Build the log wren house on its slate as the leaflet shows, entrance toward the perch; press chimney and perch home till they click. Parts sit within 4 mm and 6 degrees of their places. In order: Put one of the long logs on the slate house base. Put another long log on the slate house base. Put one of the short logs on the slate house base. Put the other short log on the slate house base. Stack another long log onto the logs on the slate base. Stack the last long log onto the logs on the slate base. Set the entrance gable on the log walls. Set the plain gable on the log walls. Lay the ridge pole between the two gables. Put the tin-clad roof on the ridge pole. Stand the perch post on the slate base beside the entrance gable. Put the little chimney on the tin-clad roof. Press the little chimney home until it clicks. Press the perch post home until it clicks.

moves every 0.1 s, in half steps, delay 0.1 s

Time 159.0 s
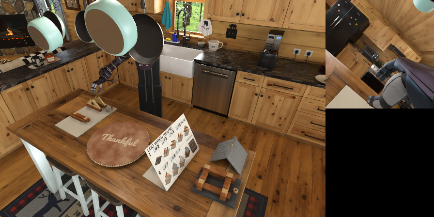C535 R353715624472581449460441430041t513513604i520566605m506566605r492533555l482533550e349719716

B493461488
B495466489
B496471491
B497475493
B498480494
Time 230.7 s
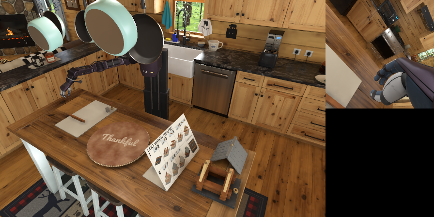C535 R304720608479597507446495416020t513523604i520556605m505556605r492534555l482533550e355691681

R515612496499498497500
R515612496
R516608494500498500500
R512592494
R504566495
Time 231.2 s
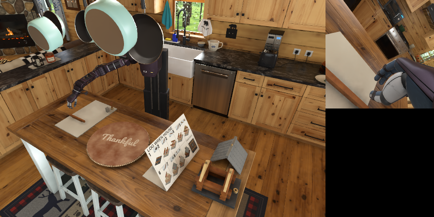C535 R310747608479598507447495415021t513523604i520556605m505556605r492534555l482533550e357701682

R497538496
hold
hold
R494504495
hold
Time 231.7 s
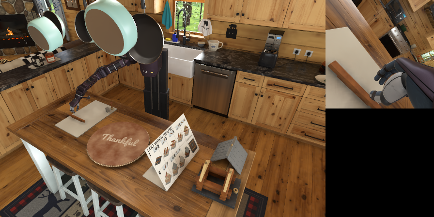C535 R311753608479598507447495415021t513523604i520556605m505556605r492534555l482533550e358703682

hold
R489538490e495496515
R486568487
R489576486
R491566491
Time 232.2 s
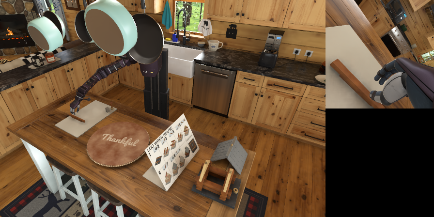C535 R311760607479598507447495415021t513523604i520556605m505556605r492534555l482533550e360706678

R489556495
R489546495
R490530493
hold
hold
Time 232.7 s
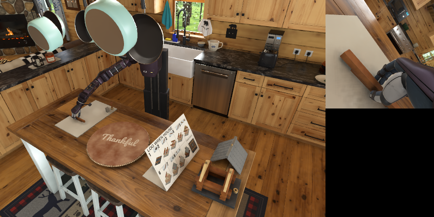C535 R311770607479598507447495415021t513523604i520556605m505556605r492534555l482533550e363709675

hold
Rt500505500i500495500m500496500
hold
Rt500505500i500495500m500496500
Rt500505500i500495500m500496500
Rt500501500i500498500m500496500
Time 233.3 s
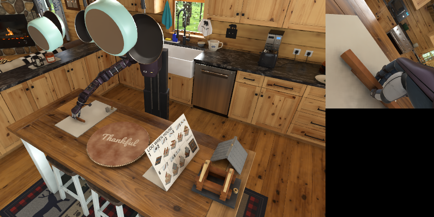C535 R311770607479598507447495415012t513527605i520552606m505552605r492534555l482533550e363709675

Rm500499500
Rt500506498i499497499m500499499l500500499
Rt501512496i499495498m500497498r500500497l500500498
R489500495l501500498
R490486493t501510497m500496498l501500498
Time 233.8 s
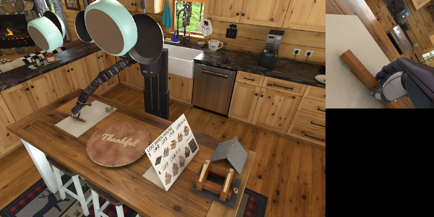C535 R311770607479598507447495415010t513528604i520551605m505551605r492534554l482533549e363709675

R487460494i499494498r500500498l501501498
R486432493497500501500r500500498
R479410492496500503500r500500498l500500498
R469400492496500505500
R462398491495502506500r500500498l500500498
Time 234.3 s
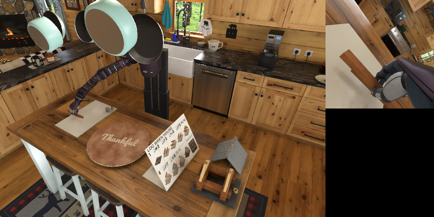C535 R309753607478597505448492415010t513528604i520551605m505551605r492534551l482533546e358702680

R459394489493502510500
R458394487493502510500
R458396487491502509500r500501498l500501499
R458396487491502509500
R457396488493502510500
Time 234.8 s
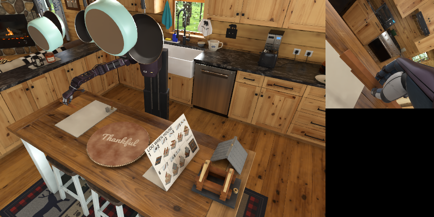C535 R300726604470595499447483417010t513528604i520551605m505551605r492534548l482534544e355693679

R457394488493504510500
R457396488493504510500
R461408488494502508500
R468430489495500506500r499501499l500501499
R476456491
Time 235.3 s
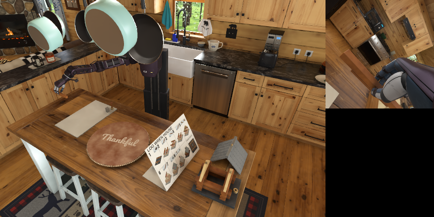C535 R292700603463593495447474419010t513528604i520551605m505551605r492534548l482534544e355683673

R484482492
hold
R490504493499502502500
hold
hold
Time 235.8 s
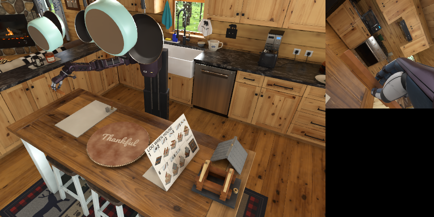C535 R290696602461592494447472420010t513528604i520551605m505551605r491535547l482535543e356682672

R491504496
B501502500
B502505500
B503510500
B504514501
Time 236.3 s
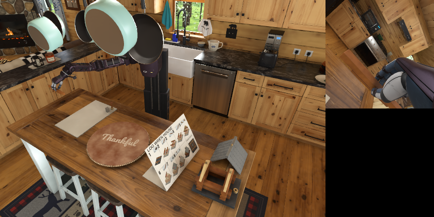C535 R292696601461592494447472420010t513528604i520551605m505551605r491535547l482535543e357682671

B506518500
B507522500
B507525501
B508528502
R485502504499500497500 B509531502
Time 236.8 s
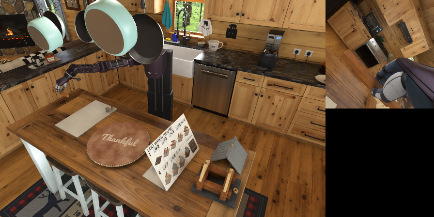C535 R304696593461592494448472419010t513528604i520551605m505551605r491535547l482535543e368682664

R489502499 B510535502
B512539502
B513543502
B514546502
B515549503
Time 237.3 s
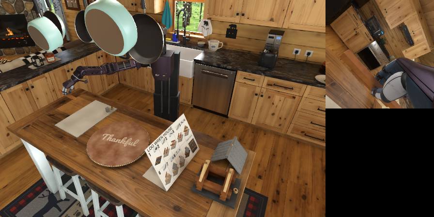C535 R324696580461592493448472419010t513528604i520551605m505551605r491535547l482535543e387682651

B516553503
B516555503
B517558503
B518559503
B519562503
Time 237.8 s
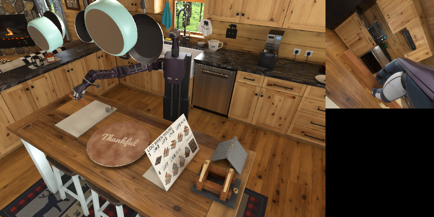C535 R351696562461592493449472418010t513528604i520551605m505551605r491535547l482535543e415682633

B519564503
B520567503
B520568503
Rt502509498r500501500 B523571501
B522572502
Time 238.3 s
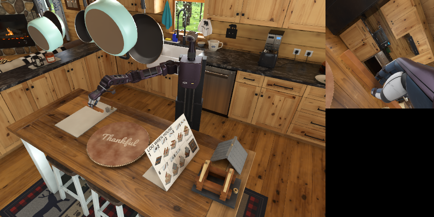C535 R381696542462592492450472418010t513528604i520550605m505551605r491535547l482535543e440682618

R496504489 B521571504
B521572505
B521572505
B521572504
B522573504
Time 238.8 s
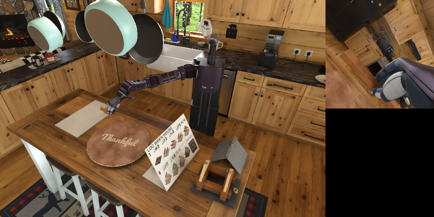C535 R422696517462592492451472417010t513528605i520550605m505551605r491536547l482535543e483682591

B522573504
B521573504
B521572503
R492502494 B522571503
B522571504
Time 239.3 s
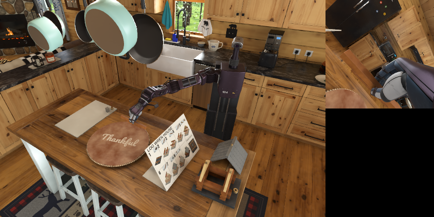C535 R459696495462592491452472417010t513528605i520550605m505551605r491536547l482535543e519682569

B521570504
B520568503
B520568503
B520566503
B519563503
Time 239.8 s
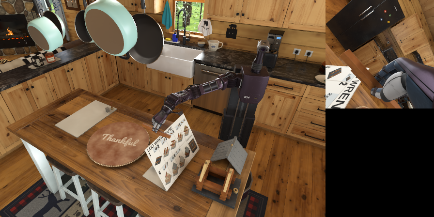C535 R495696474462592491453472416010t513528605i520550605m505551605r491536547l482535543e554682549

B518561503
B517559503
B517556503
B516554503
Rt501510497i500495499 B516552503
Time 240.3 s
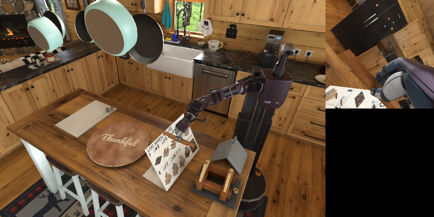C535 R525696457462592490454472415010t513528605i520550605m505551605r491536547l482535543e583682533

B515549502
B514545502
B513543502
B512539502
B511536502
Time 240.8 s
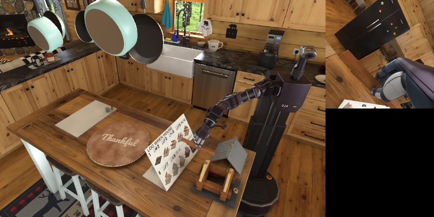C535 R548696444462592490455472415010t513528605i521550606m505551605r491536547l482535543e606682520

B509532502
B508528501
B507524501
B507520501
B505517501
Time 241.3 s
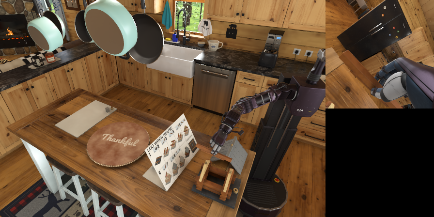C535 R564696434462592490456472415010t513528605i521550606m505551605r491536547l482535543e619682514

B504513501
B503509501
hold
hold
hold
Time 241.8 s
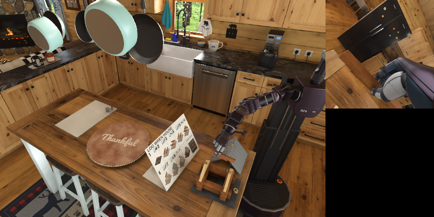C535 R567696433462592490456472415010t513528605i521550606m505551605r491536547l482535543e623682512

hold
hold
R495500496
hold
Rm499497500
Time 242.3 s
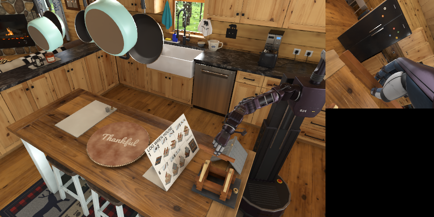C535 R566696433462592490456472415010t513528605i521550606m505551605r491536547l482535543e623682512

hold
hold
hold
R501522503505500494500
R508548511510502489500
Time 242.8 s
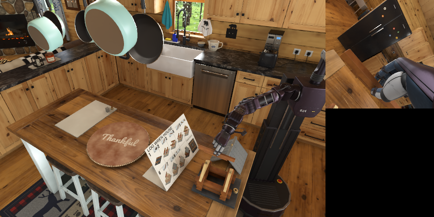C535 R567697433463593491455474415010t513528605i521551606m505551606r491536547l482535543e623682512

R517576521517504482500
R522590528522504477500
R521582525521504479500
R515562520517504484500
R506534510
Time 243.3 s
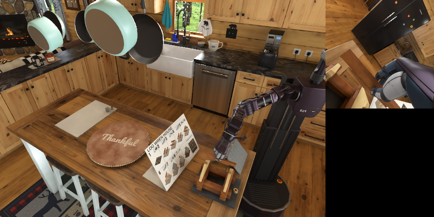C535 R573715439477597505450493414010t513528605i521551606m505551606r491536547l482535543e622687515

R499514502
hold
R492502498501498498500
hold
hold
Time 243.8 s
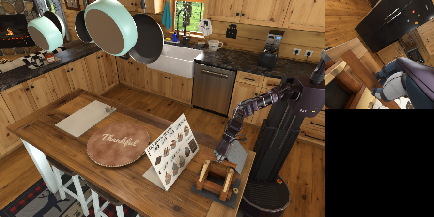C535 R574717441480598508450497414010t513528605i521551606m505551606r491536547l482535543e622688515

hold
hold
hold
R495500502t501509497i498494498m500496498
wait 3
R495524497
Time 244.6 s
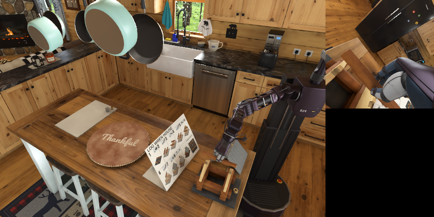C535 R574717441480598508450497414010t513528605i520550606m505551605r491536547l482535543e622688516

R497548496501496498500
R498562495503494499500
R498562495503494499500
R497546496
R495526497
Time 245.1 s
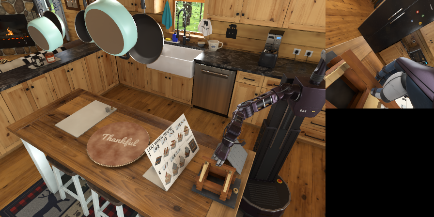C535 R575729441480598509452498412010t513528605i520550606m505551605r491536547l482535543e623693516

R492510498
hold
hold
hold
R493510497
R494516495498500499500
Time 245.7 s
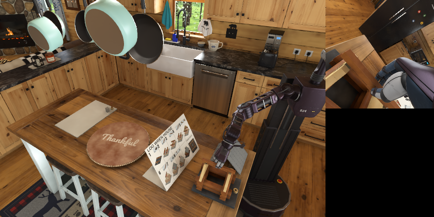C535 R575730441480598509452498412010t513528605i520550606m505551605r491536547l482535543e623693516

R493514497
Rt500509497
hold
hold
R493508497
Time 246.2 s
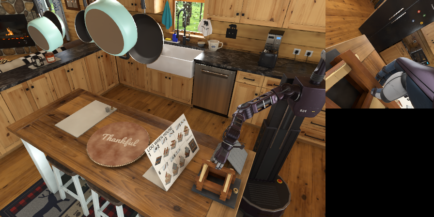C535 R575732441480598508452497412010t513528604i520550606m505551605r491536547l482535543e623694516

R493512497
R493516497500502500500
R493514497
R493510497
hold
